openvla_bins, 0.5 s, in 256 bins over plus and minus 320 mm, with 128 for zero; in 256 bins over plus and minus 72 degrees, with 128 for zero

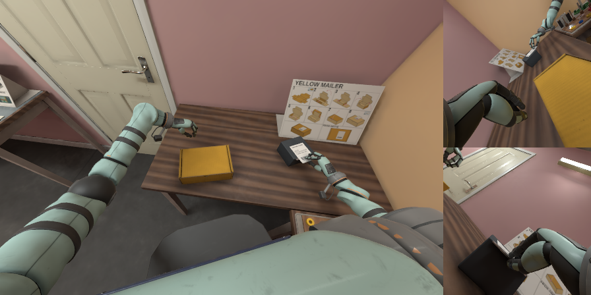R 394 52 671, -24 -19 95, -21 -95 -24, 2, tips 13 31 105, 18 45 106, 3 46 105. L -134 -57 670, 22 51 83, -92 39 0, 3, tips 13 -31 104, 18 -47 106, 3 -47 105. Base. Head -14 52. Camera 1454, 1 -58 -81

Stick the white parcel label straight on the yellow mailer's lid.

119 99 100 116 130 128 0 128 130 127 128 127 128 128 127 128 128 128 128 128 128 128 11 128 128 128 128 128 128 128 128 128 128 128 128 128 128
